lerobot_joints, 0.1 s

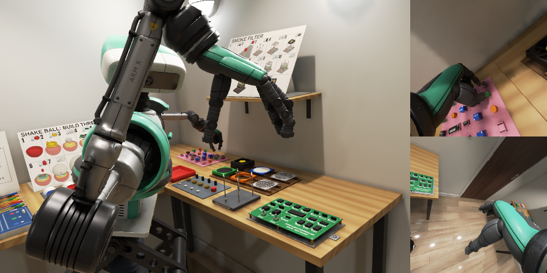R joints -21 80 95 117 99 -115 18, 299 -434 384, 0 -1 -100, 100 0 0, 96, tips 15 -12 123, 21 106 124, 4 106 125, -13 107 122, -28 104 102. L joints 101 123 -98 103 78 -41 15, 337 663 72, 7 4 -100, -87 -49 -8, 9, tips 15 -30 124, 15 -63 126, 6 -43 74, -10 -40 66, -21 -39 60. Torso joints 195. Base. Camera 216 -901 486, 4 98 -21, 99 -6 -9
{"right_j1.pos": -20.7, "right_j2.pos": 79.8, "right_j3.pos": 94.9, "right_j4.pos": 117.0, "right_j5.pos": 98.5, "right_j6.pos": -115.1, "right_j7.pos": 18.1, "right_grip.pos": 100, "right_thumb_x.pos": 14.9, "right_thumb_y.pos": -12.0, "right_thumb_z.pos": 123.1, "right_index_x.pos": 21.1, "right_index_y.pos": 105.6, "right_index_z.pos": 124.2, "right_middle_x.pos": 3.9, "right_middle_y.pos": 106.3, "right_middle_z.pos": 125.3, "right_ring_x.pos": -12.6, "right_ring_y.pos": 106.7, "right_ring_z.pos": 121.6, "right_little_x.pos": -28.2, "right_little_y.pos": 104.4, "right_little_z.pos": 102.2, "left_j1.pos": 101.0, "left_j2.pos": 122.9, "left_j3.pos": -98.4, "left_j4.pos": 103.4, "left_j5.pos": 77.7, "left_j6.pos": -41.4, "left_j7.pos": 15.5, "left_grip.pos": 9, "left_thumb_x.pos": 15.2, "left_thumb_y.pos": -29.9, "left_thumb_z.pos": 124.2, "left_index_x.pos": 15.4, "left_index_y.pos": -63.5, "left_index_z.pos": 125.5, "left_middle_x.pos": 6.2, "left_middle_y.pos": -43.5, "left_middle_z.pos": 74.5, "left_ring_x.pos": -9.8, "left_ring_y.pos": -40.0, "left_ring_z.pos": 66.2, "left_little_x.pos": -21.5, "left_little_y.pos": -39.0, "left_little_z.pos": 59.9, "t1.pos": 195.4, "forward.pos": 0.0, "left.pos": 0.0, "turn_left.pos": 0.0}

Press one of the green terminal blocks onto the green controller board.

{"right_j1.pos": -20.8, "right_j2.pos": 79.7, "right_j3.pos": 94.8, "right_j4.pos": 117.1, "right_j5.pos": 98.4, "right_j6.pos": -114.9, "right_j7.pos": 18.1, "right_grip.pos": 100, "right_thumb_x.pos": 14.9, "right_thumb_y.pos": -12.0, "right_thumb_z.pos": 123.1, "right_index_x.pos": 21.1, "right_index_y.pos": 105.6, "right_index_z.pos": 124.3, "right_middle_x.pos": 3.9, "right_middle_y.pos": 106.3, "right_middle_z.pos": 125.3, "right_ring_x.pos": -12.6, "right_ring_y.pos": 106.7, "right_ring_z.pos": 121.6, "right_little_x.pos": -28.2, "right_little_y.pos": 104.3, "right_little_z.pos": 102.2, "left_j1.pos": 102.4, "left_j2.pos": 123.0, "left_j3.pos": -101.4, "left_j4.pos": 102.9, "left_j5.pos": 76.6, "left_j6.pos": -39.8, "left_j7.pos": 15.3, "left_grip.pos": 9, "left_thumb_x.pos": 14.8, "left_thumb_y.pos": -29.4, "left_thumb_z.pos": 123.8, "left_index_x.pos": 14.9, "left_index_y.pos": -64.0, "left_index_z.pos": 125.8, "left_middle_x.pos": 6.1, "left_middle_y.pos": -43.5, "left_middle_z.pos": 75.1, "left_ring_x.pos": -9.8, "left_ring_y.pos": -40.3, "left_ring_z.pos": 66.5, "left_little_x.pos": -21.2, "left_little_y.pos": -39.3, "left_little_z.pos": 60.3, "t1.pos": 196.3, "forward.pos": 0.0, "left.pos": 0.0, "turn_left.pos": 0.0}
